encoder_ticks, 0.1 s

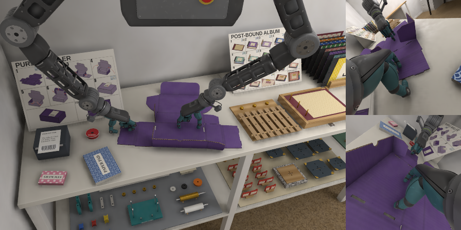R joints 1 41 -86 95 14 -17 -11, 71 -70 17, 0 0 -100, 4 100 0, 48, tips 16 4 124, 16 89 125, 6 44 74, -10 40 66. L joints -1 56 -85 88 -7 9 11, 60 220 -3, 0 -7 -100, -9 99 -7, 28, tips 16 -18 106, 16 -77 107, 6 -44 74, -10 -40 66. Torso joints 763. Base. Camera -860 83 908, 75 -6 -66, -6 -100 3
2065,2519,1073,3129,2209,1854,1919,48,16,4,124,16,89,125,6,44,74,-10,40,66,2039,2681,1080,3044,1967,2152,2176,28,16,-18,106,16,-77,107,6,-44,74,-10,-40,66,763,0,0,2048

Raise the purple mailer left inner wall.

2065,2512,1070,3103,2210,1876,1916,33,19,19,124,15,81,126,6,44,75,-10,40,67,2039,2675,1080,3042,1967,2154,2176,28,17,-18,106,16,-77,107,6,-44,73,-10,-40,66,762,0,0,2048
